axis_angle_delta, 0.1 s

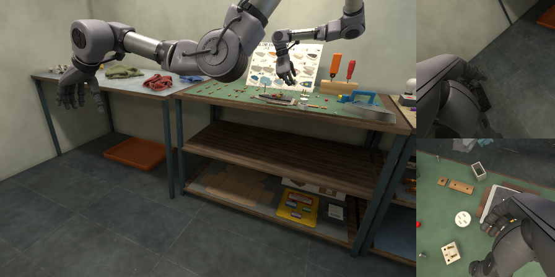R 220 -517 898, -39 -54 -75, -10 83 -55, 49, tips 15 15 125, 23 79 126, 5 79 126, -11 40 66, -27 38 59. L 592 425 925, 0 0 -100, -100 0 0, 96, tips 15 12 123, 26 -105 124, 5 -106 125, -16 -106 122, -40 -102 103. Base. Camera -62 798 1141, 48 -77 -43, -85 -53 1

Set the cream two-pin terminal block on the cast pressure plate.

right position: -1.1 -1.2 -0.5; rotation: 0.62 0.05 0.78 18.9; gripper: 4.9; thumb: 0.0 0.1 0.0; index: 0.0 0.0 0.0; middle: 0.0 0.0 0.0; ring: 0.0 0.1 -0.1; little: 0.0 0.0 0.0
left position: 0.0 0.0 0.0
base: 0.0 0.0 0.0
